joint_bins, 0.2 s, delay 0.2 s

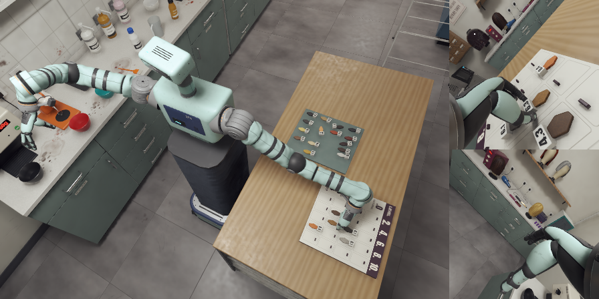R joints 101 89 -55 95 133 -115 71, 441 -344 1429, 0 0 -100, 100 0 0, 81, tips 13 -10 103, 18 89 104, 3 90 105. L joints -6 47 86 44 85 -110 -53, 88 750 910, 4 -2 -100, -100 0 -4, 13, tips 12 -22 105, 13 -58 106, 6 -38 53. Torso joints 374. Base. Camera 553 592 2213, -39 -33 -86, -48 87 -12

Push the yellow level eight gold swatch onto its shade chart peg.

128 128 128 128 128 128 128 255 128 128 128 128 128 128 128 128 128 125 123 129 147 137 116 148 78 128 132 128 128 123 128 128 129 133 128 128 128 128
